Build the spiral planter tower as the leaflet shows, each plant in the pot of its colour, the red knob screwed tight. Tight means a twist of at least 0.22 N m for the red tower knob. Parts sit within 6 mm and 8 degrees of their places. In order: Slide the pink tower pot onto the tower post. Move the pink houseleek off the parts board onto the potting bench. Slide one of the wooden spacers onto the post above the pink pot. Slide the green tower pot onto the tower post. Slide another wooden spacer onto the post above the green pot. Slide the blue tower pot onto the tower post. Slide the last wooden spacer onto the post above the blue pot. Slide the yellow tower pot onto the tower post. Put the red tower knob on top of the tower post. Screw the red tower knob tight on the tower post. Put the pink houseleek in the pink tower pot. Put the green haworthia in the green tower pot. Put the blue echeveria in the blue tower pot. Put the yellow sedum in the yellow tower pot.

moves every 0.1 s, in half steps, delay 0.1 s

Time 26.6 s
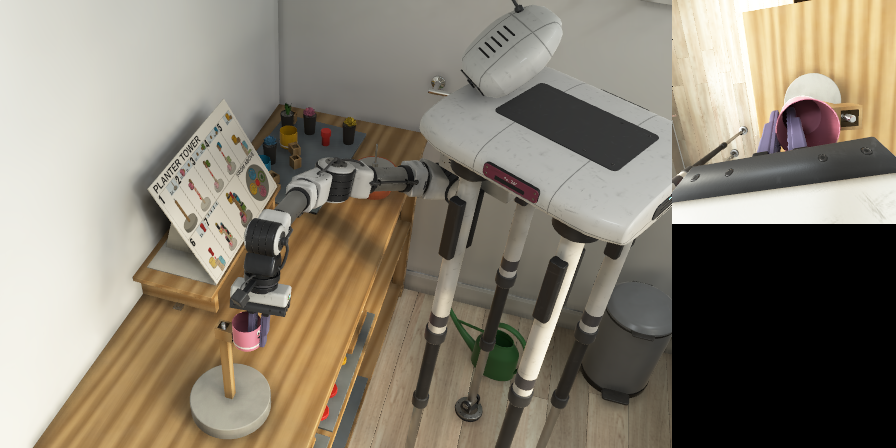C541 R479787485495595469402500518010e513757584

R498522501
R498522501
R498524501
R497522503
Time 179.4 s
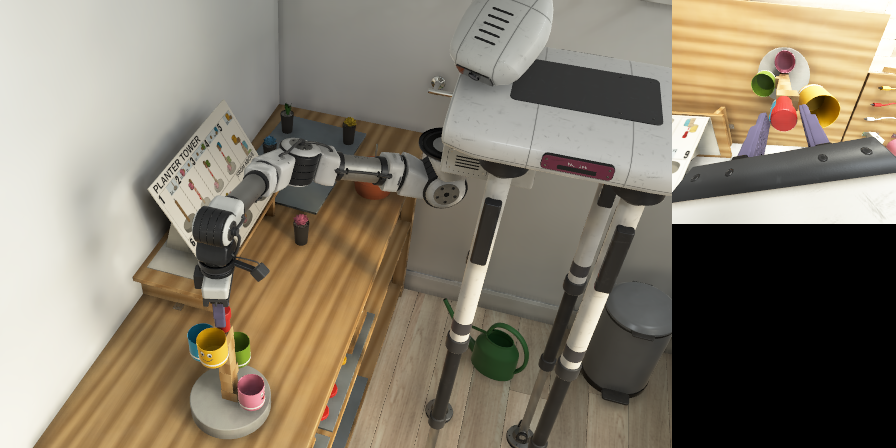C541 R461773492500600500511500401043e493737574

R500502500500390500500
R500500500500406500500
R500500500500426500500
R500500500500458500500
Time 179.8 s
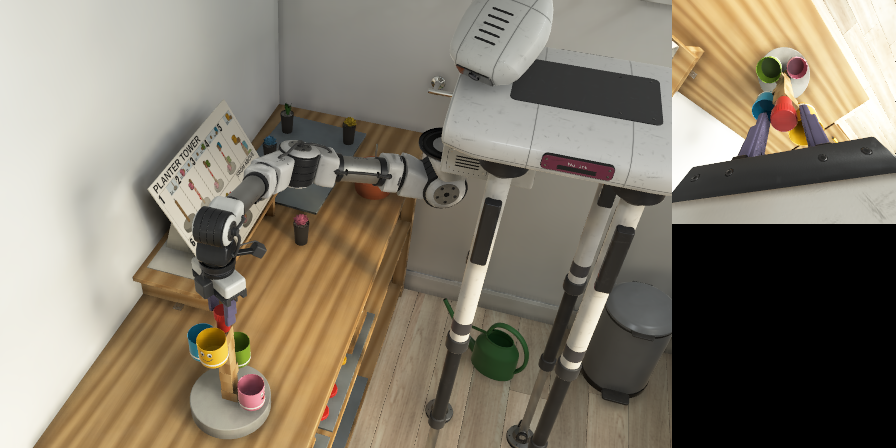C541 R461773491500600500574500433043e493739574

hold
R500500500502498501500
hold
hold
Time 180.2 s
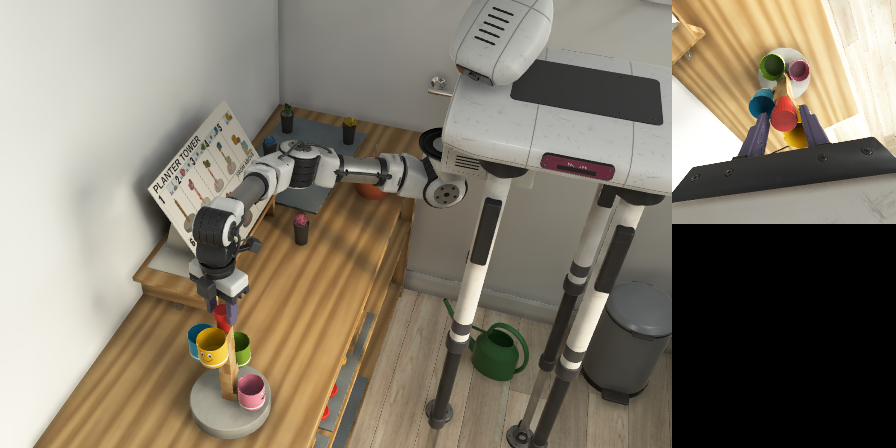C541 R461773491500600500582500443043e493739573

R500500500500500500460
R500500500500500500460
R500500500500500500460
R500500500500500500462
hold
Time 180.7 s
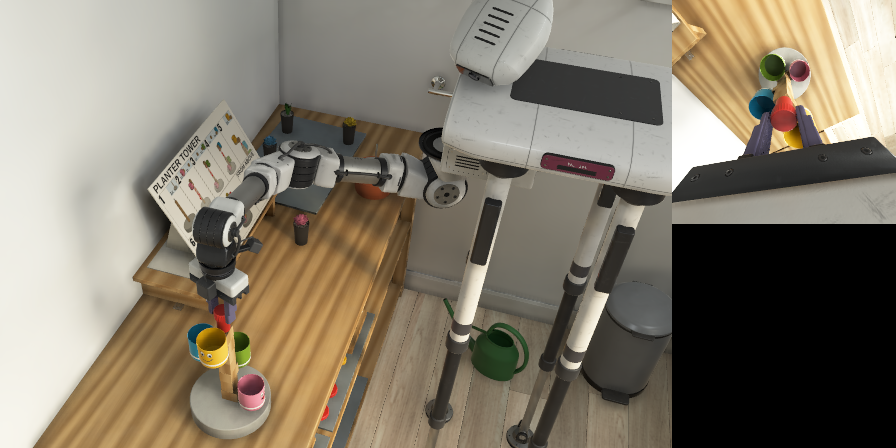C541 R461773491500600500582500443033e493739573

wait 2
R500504500
R500506500500504500500
R500506500500516500500
R500506500498536499500
R500506500498568499500
